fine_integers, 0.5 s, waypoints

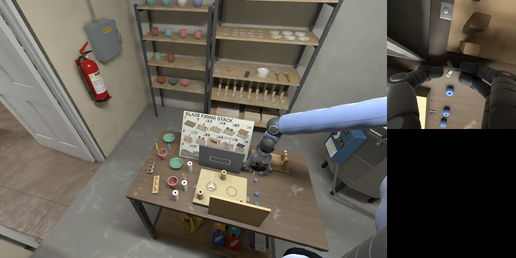R 606 -526 13, 1 3 -100, -37 -93 -3, 31, tips 0 -27 159, 15 26 160, -15 26 160. Base. Camera 137 -31 907, 71 -18 -68, -25 -97 0
60571,-52558,1335,-30521,5856,-71,3102,0,-2748,15886,1517,2608,16020,-1517,2601,16015,0,0,0

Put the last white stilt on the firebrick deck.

60511,-52522,241,-30490,5857,23,3134,0,-2705,15859,1517,2632,16032,-1517,2626,16027,-4,-2,1
